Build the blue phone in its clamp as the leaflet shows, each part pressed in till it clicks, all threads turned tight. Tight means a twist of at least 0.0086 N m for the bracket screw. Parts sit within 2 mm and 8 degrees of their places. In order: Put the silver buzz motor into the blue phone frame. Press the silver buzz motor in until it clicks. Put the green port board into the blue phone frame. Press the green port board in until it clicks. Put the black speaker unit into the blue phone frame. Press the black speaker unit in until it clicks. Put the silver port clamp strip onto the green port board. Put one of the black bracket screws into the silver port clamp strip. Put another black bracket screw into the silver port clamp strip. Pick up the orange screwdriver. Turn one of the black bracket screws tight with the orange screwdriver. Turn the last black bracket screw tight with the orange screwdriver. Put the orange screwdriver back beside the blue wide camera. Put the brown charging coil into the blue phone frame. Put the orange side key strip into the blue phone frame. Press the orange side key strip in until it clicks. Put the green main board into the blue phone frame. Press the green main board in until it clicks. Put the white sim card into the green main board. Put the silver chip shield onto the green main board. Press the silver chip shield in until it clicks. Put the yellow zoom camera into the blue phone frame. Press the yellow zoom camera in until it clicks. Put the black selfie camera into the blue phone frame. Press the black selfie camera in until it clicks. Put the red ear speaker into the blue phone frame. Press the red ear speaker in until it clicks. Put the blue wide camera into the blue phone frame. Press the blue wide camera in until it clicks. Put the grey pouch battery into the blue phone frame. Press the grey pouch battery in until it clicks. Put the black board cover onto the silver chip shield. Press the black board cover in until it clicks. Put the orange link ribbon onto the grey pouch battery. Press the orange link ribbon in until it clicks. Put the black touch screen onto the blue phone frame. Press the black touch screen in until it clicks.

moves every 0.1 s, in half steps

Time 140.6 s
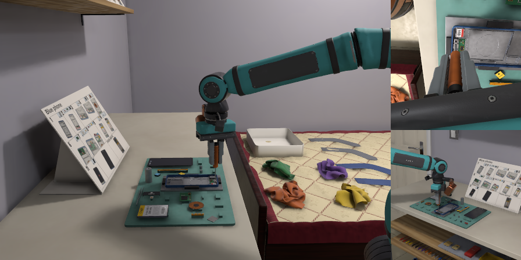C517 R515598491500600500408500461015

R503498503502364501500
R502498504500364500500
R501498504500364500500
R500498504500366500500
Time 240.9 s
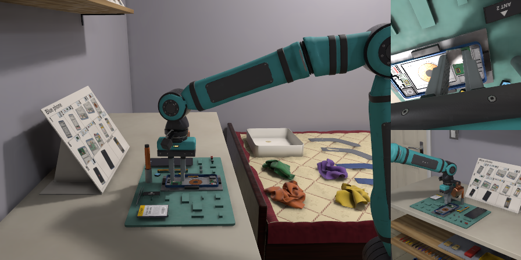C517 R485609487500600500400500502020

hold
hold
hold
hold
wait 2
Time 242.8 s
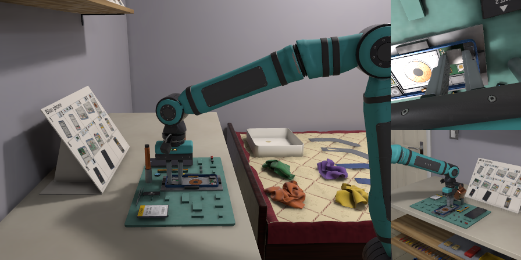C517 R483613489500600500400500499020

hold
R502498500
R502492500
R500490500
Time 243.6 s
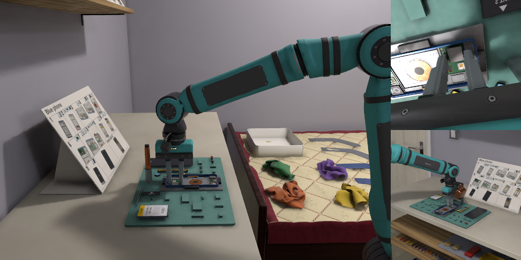C517 R484612488500600500400500499024

hold
hold
hold
R500496496
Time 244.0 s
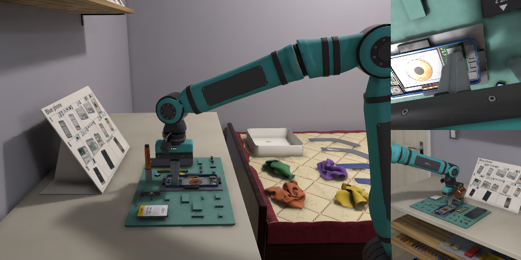C517 R484612489500600500400500499000

R500496492
R500500490
R502504494
R502508496
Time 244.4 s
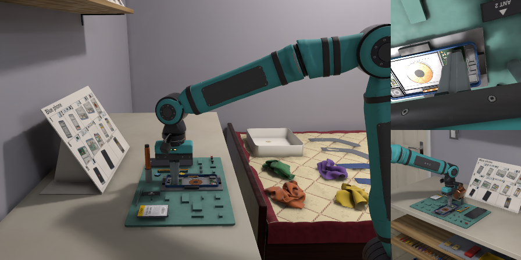C517 R483613488500600500400500499000

R502508498
R502510498
R502512500
R502514500
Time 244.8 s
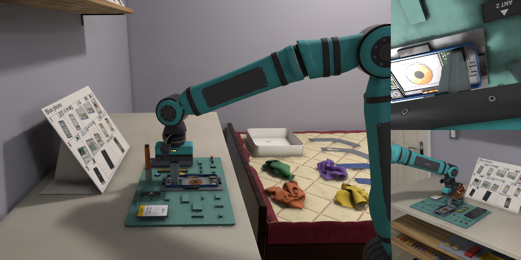C517 R483613487500600500400500499000

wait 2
R502498498
R502486498500500500510
R502484498500500500507
R502486502
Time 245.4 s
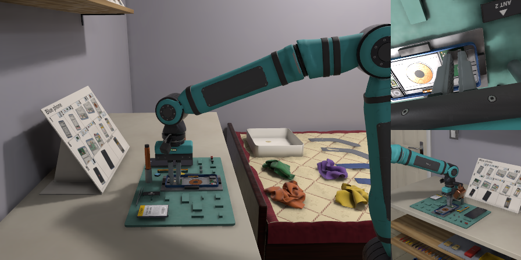C517 R483612487500600500400500499004

R498496522
R493502538
R493506536
R498506520
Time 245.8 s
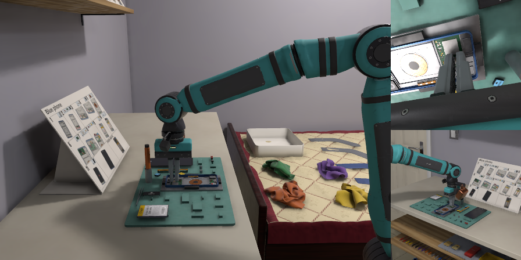C517 R482612492500600500400500499004

hold
R502502500
hold
hold
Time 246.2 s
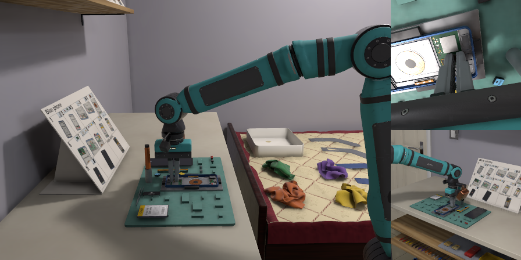C517 R482613493500600500400500499004

hold
hold
R502498502500502500500
hold
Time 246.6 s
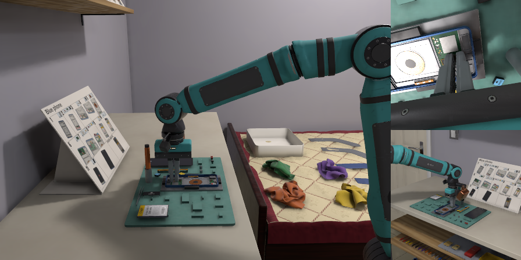C517 R482613493500600500400500499004

hold
hold
R502494500
R502490498
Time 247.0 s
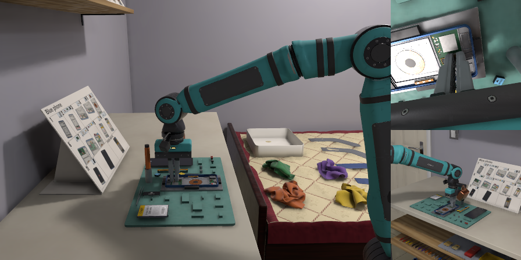C517 R482613494500600500400500499004

R502484498
R502482498
hold
hold
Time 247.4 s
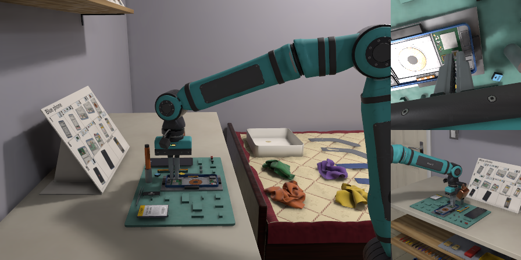C517 R482611493500600500400500499004

hold
R502492500
R504486500500496500500
R510486500500480502500
R518490502500458502527
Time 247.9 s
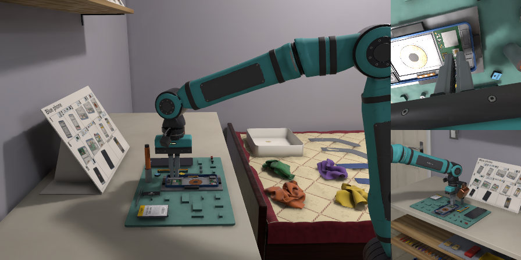C517 R483610494500600500400500496004

R528494505500430500500
R537494510502408500500
R542494512502394500500
R544492513502388501500
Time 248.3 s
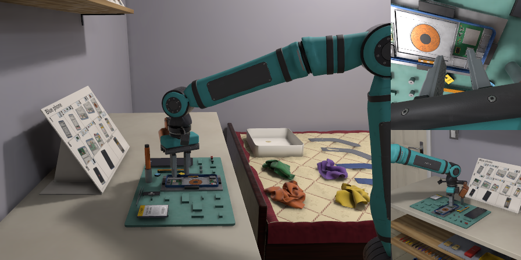C517 R487609495500600500410500456031

R545494515500388500500
R542494515500388500500
R541494518500388500500
R540494521502388499500
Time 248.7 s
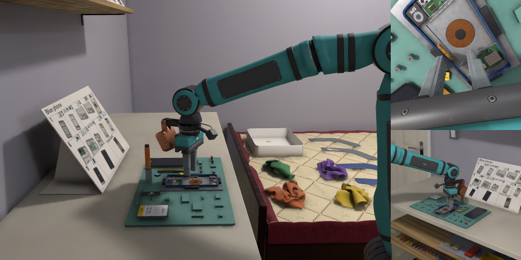C517 R496608498500600500466500406031

R531494527502388499500
R520494533500388500500
R500498534500386500500
R483500532500386500500
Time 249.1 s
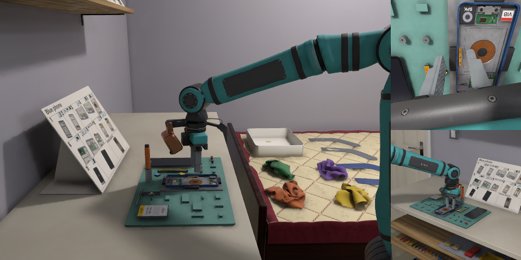C517 R499608503500600500533500406031

R468500525502388501500
R463500521500388500500
R460502517501388498500
R459500514502390499500
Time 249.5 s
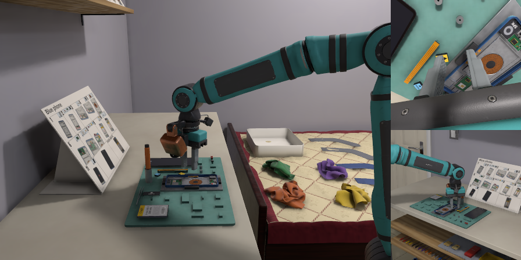C517 R493608507500600500585500448031

R466500509500406500500
R474498506500428500500
R486498503500458500500
hold
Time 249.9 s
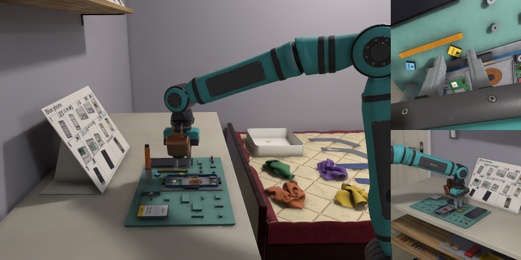C517 R488609509500600500600500491031

hold
hold
R502510498
R502524498
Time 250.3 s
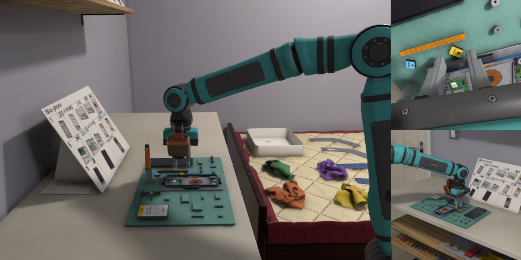C517 R488609509500600500600500495031

R502530498
R502526498
R502516498
R500510498500500502500
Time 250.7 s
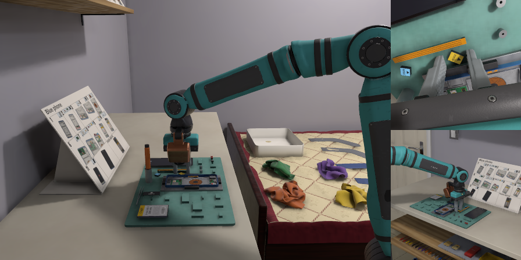C517 R488614509500600500600500495031

hold
R502500498
hold
R502498498500500500497
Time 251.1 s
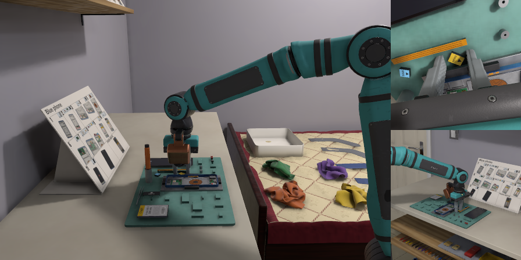C517 R488615509500600500600500495031

hold
R502498498500500500497
hold
R502496500500500500497
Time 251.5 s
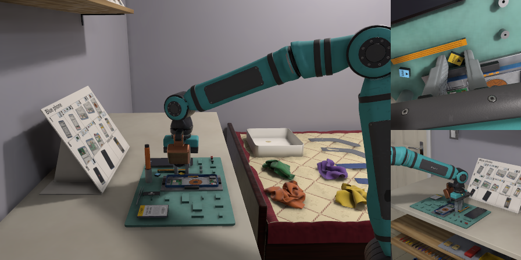C517 R488615509500600500600500495025

hold
R502496500500500500497
R502498498
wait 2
R502484498
